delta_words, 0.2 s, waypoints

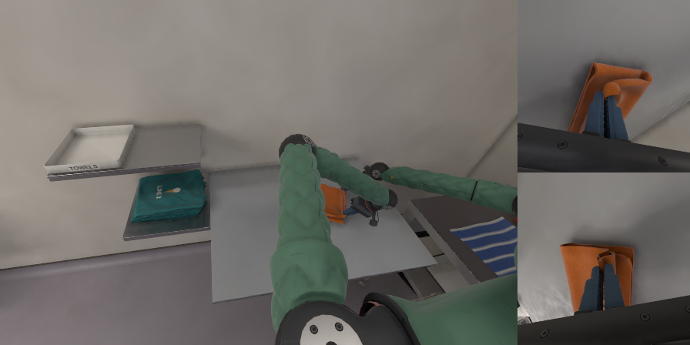R 472 913 883, -52 82 24, 83 55 -11, 4. L 436 909 717, -50 82 28, -83 -55 11, 3. Base. Camera 966, 1 67 74, 100 -2 0

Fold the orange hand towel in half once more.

R right 2 up 1 near 1 tipleft 3 close 3 L right 2 near 1 tipleft 3 close 3 B500500500
